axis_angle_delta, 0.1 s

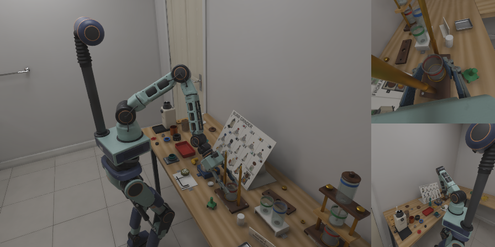R 279 -537 863, 5 -78 -62, -100 -5 -1, 60. Base. Camera -450 -1165 1737, 53 70 -47, 78 -62 -5

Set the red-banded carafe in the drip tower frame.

position: 0.0 -0.1 0.0; rotation: 0.60 0.79 -0.13 0.1; gripper: 6.8
base: 0.0 0.0 0.0
